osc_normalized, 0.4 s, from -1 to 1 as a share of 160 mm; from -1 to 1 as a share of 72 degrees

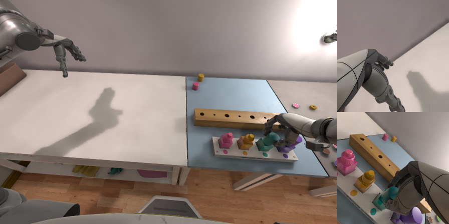R 401 -359 101, 1 0 -100, 98 20 1, 27, tips 14 25 133, 25 67 134, 6 69 133, -11 47 60. L 607 441 234, 0 0 -100, -100 0 0, 104, tips 9 10 133, 25 -112 135, 6 -113 135, -11 -113 131. Base. Camera 128 7 540, 64 5 -77, 7 -100 0

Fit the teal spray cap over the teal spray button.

[0.004, -0.008, 0.107, 0.000, 0.000, 0.000, 0.76, 0.008, 0.003, -0.001, 0.000, 0.000, 0.000, 0.000, 0.000, 0.000, 0.000, 0.000, 0.000, 0.006, -0.005, -0.001, 0.000, 0.000, 0.000, -1.00, 0.000, 0.000, 0.000, 0.000, 0.000, 0.000, 0.000, 0.000, 0.000, 0.000, 0.000, 0.000, 0.000, 0.000, 0.000]
